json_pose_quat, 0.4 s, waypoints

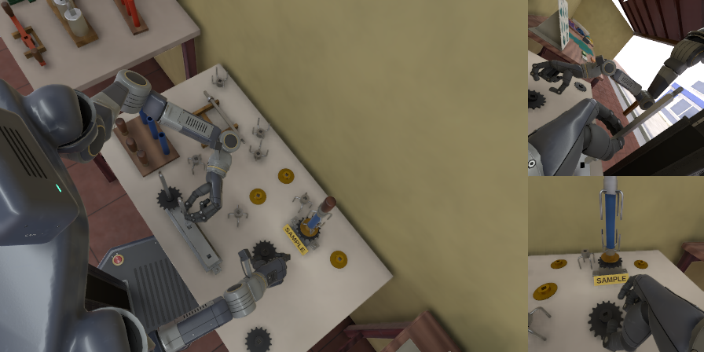R 452 -79 789, 8 54 -84, 99 -16 0, 24, tips 17 20 107, 16 74 108, 6 43 74, -10 41 66, -21 39 60. L 258 82 916, -94 -29 -17, -29 96 1, 5, tips 15 -36 124, 23 -55 125, 7 -56 125, -10 -43 56, -21 -40 54. Base. Camera 255 -244 1946, 22 33 -92, 94 -33 10
{"right": {"position": [0.452, -0.079, 0.789], "rotation": [0.186, -0.730, -0.621, -0.216], "gripper": 0.024, "thumb": [0.017, 0.020, 0.107], "index": [0.016, 0.074, 0.108], "middle": [0.006, 0.043, 0.074], "ring": [-0.010, 0.041, 0.066], "little": [-0.021, 0.039, 0.060]}, "left": {"position": [0.258, 0.082, 0.916], "rotation": [0.637, 0.115, -0.757, 0.093], "gripper": 0.005, "thumb": [0.015, -0.036, 0.124], "index": [0.023, -0.055, 0.125], "middle": [0.007, -0.056, 0.125], "ring": [-0.010, -0.043, 0.056], "little": [-0.021, -0.040, 0.054]}, "base": [0.000, 0.000, 0.000]}

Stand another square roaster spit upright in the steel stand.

{"right": {"thumb": [0.016, 0.019, 0.108], "ring": [-0.010, 0.041, 0.065]}, "left": {"position": [0.258, 0.082, 0.909], "rotation": [0.638, 0.132, -0.751, 0.109], "gripper": 0.000, "thumb": [0.017, -0.051, 0.118], "index": [0.022, -0.047, 0.122], "middle": [0.006, -0.049, 0.121], "ring": [-0.010, -0.044, 0.055], "little": [-0.021, -0.040, 0.055]}}
